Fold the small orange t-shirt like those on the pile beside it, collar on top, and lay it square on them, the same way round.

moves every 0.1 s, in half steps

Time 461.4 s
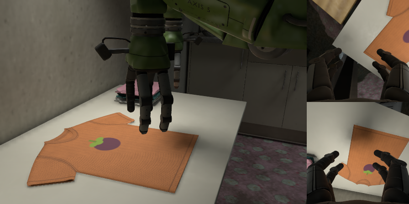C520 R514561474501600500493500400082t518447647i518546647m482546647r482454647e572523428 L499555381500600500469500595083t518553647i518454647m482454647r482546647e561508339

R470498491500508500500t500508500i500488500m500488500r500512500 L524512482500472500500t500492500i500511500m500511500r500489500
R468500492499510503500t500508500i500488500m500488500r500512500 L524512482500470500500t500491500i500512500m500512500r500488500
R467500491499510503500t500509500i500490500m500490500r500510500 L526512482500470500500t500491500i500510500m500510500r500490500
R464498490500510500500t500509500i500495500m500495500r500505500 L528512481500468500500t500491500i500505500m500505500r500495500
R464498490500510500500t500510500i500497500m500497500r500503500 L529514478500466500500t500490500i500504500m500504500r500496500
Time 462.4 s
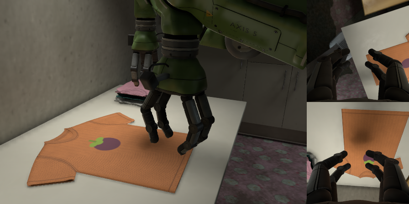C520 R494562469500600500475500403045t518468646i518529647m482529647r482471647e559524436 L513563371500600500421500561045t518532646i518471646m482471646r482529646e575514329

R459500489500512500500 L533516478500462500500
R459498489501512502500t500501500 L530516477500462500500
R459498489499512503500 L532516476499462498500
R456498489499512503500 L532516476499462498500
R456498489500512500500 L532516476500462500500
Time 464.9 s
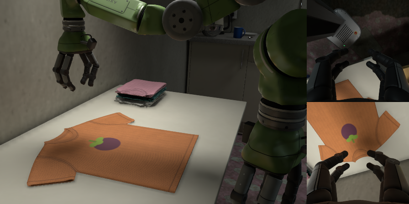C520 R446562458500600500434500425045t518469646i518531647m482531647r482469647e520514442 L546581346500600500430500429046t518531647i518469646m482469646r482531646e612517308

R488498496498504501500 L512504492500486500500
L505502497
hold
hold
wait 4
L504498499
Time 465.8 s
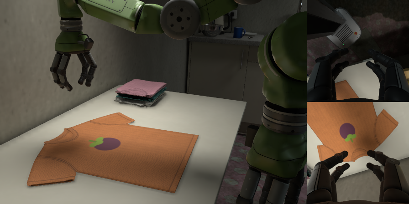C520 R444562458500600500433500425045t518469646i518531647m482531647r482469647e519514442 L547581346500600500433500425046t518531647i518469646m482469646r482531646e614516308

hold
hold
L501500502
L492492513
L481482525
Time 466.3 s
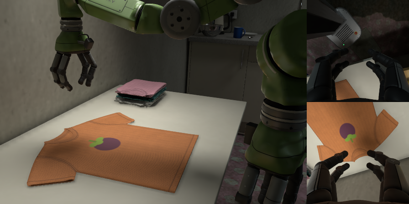C520 R445562458500600500433500425045t518469646i518531647m482531647r482469647e519514442 L546580347500600500433500425046t518531647i518469646m482469646r482531646e613517307

R502498499 L472474534
L468472539
L464470546500498500500
L460468551
L458468555
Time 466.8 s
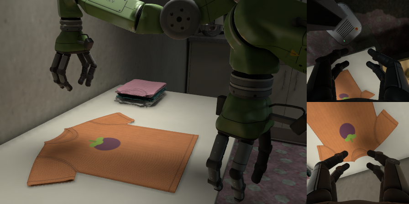C520 R444562458500600500433500425045t518469646i518531647m482531647r482469647e519514442 L536572359500600500434500425046t518531647i518469646m482469646r482531646e598523311

R503498501 L454470557
L454472560500498500500
L451476560
Re500498500 L451480560e433512555
L453482559e438504552
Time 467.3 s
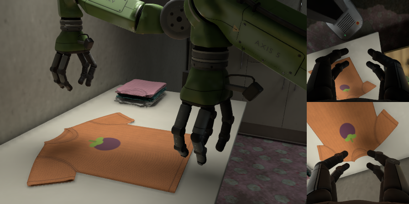C520 R444562458500600500433500425045t518469646i518531647m482531647r482469647e519514442 L523566374500600500435500424046t518531647i518469646m482469646r482531646e580526324

Re499500498 L458482555e446492549
L460484551e451486545
L462488547e454492543
L466490542e458494538
L470494535e465496534
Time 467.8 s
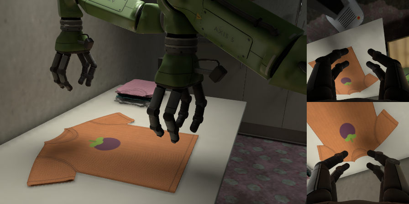C520 R445562458500600500433500425045t518469646i518531647m482531647r482469647e519513442 L513563387500600499435500424046t518531647i518469646m482469646r482531646e567524336

L476494528e472498526
L487496516e482500517
Le493500504
hold
hold
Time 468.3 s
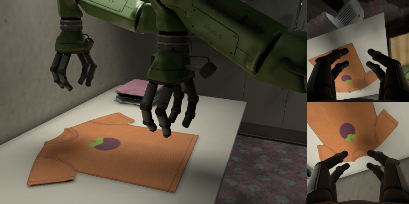C520 R445562458500600500433500425045t518469646i518531647m482531647r482469647e519513442 L510563390500600500435500424046t518531647i518469646m482469646r482531646e563523339

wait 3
L502500496
hold
hold
L502498499
hold
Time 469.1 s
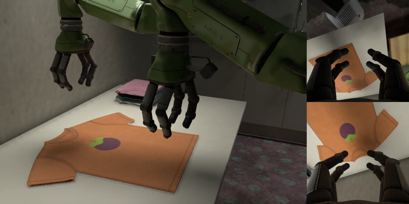C520 R445562458500600500433500425045t518469646i518531647m482531647r482469647e519513442 L510563390500600500435500424046t518531647i518469646m482469646r482531646e564523339

B499497503
B498490510
B496479521
B493468532
R504500509500500500500 B491458541
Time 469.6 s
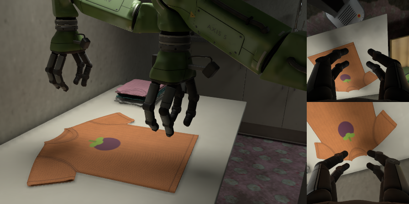C520 R441561456500600500439500421045t518469646i518531647m482531647r482469647e517513445 L512563393500600500440500420046t518531647i518469646m482469646r482531646e567523345

B490450548
B490444554
B489442557
B490442558
R499500496 B490443556
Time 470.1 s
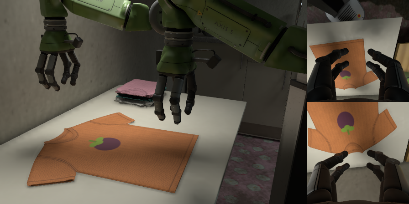C520 R433562457500600500455500410045t518469646i518531647m482531647r482469647e510513459 L514563408500600500457500410046t518531647i518469646m482469646r482531646e578523370

B491448552
B491455545
B493464536
B494473526
B497485515
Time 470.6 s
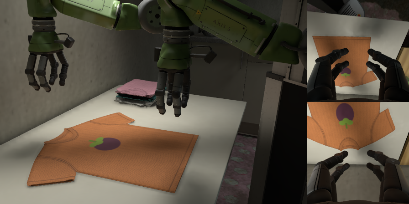C520 R427562455500600500468500405045t518469646i518531647m482531647r482469647e502513468 L514563418500600500470500405046t518531647i518469646m482469646r482531646e583523390

hold
hold
hold
hold
hold
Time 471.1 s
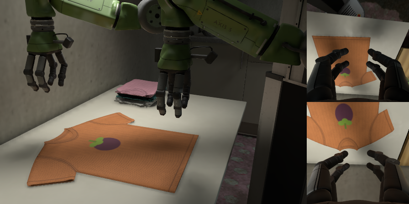C520 R427562453500600500468500405045t518469646i518531647m482531647r482469647e501513468 L514563417500600500470500405046t518531647i518469646m482469646r482531646e583523391

hold
hold
hold
hold
hold
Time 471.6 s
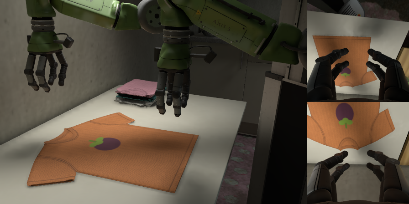C520 R427562454500600500468500405045t518469646i518531647m482531647r482469647e501513468 L514563418500600500470500405046t518531647i518469646m482469646r482531646e583523392

R503500498 L503502498
R503512501e498512501 L503512501e498514501
R503528501e497530499 L503528501e498530501
R503542501e499544498 L503542501e498542501
R502552499e500548500 L502552499e500550500
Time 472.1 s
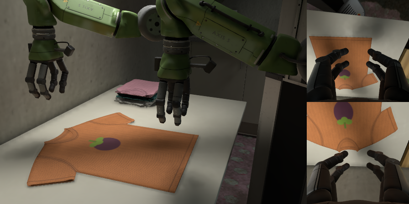C520 R427569454500600500468500405045t518469646i518531647m482531647r482469647e501519468 L514570418500600500470500405046t518531647i518469646m482469646r482531646e583529392

R502554499e500548500 L502556499e500552500
R503550501e500548500 L502552499e500550500
R503546501e500548500 L503548501e498548501
R504546499e500548500 L503546501e498548501
R504544499e499546498 L503544501e498548501
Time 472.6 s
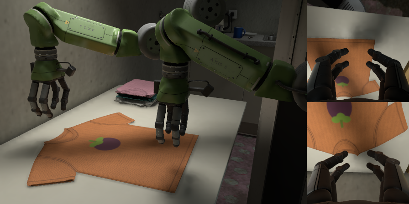C520 R427582454500600500468500405045t518469646i518531647m482531647r482469647e502531468 L514583418500600500470500405046t518531647i518469646m482469646r482531646e583542392

R502540499e497544499 L502540499e498544501
R502530499e496540501 L502530499e498538501
R502514499e497526499 L502516499
Re497508499
hold
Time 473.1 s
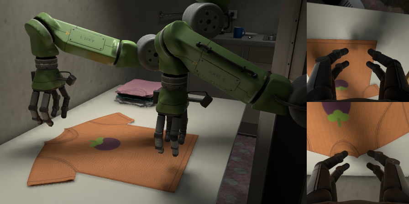C520 R426587454500600500468500405045t518469646i518531647m482531647r482469647e501539468 L514589417500600500470500405046t518531647i518469646m482469646r482531646e583549392

L504500499
hold
hold
R504506492 L503506501
R509514482 L504512502
R513522472 L504520502
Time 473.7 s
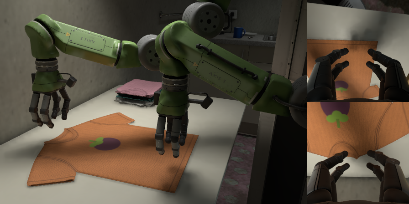C520 R427589453500600500468500405045t518469646i518531647m482531647r482469647e502540468 L514590418500600500470500405046t518531647i518469646m482469646r482531646e583550392

R515526468500498500500 L504524502
R513532469 L504528502
R511534473 L504530502
R509534482 L504532502
R506534491500498500500 L503532501
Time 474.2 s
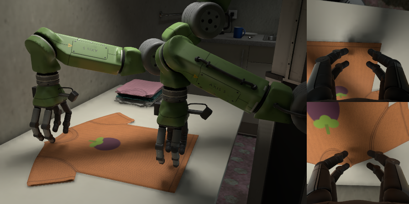C520 R430597446500600500469500405045t518469646i518531647m482531647r482469647e504542465 L514597418500600500470500405046t518531647i518469646m482469646r482531646e584553391

R503532498 L503532501
R503528501 L503530501
R503524501 L503526501
R503520501 L502522499
R502512499 L502512499
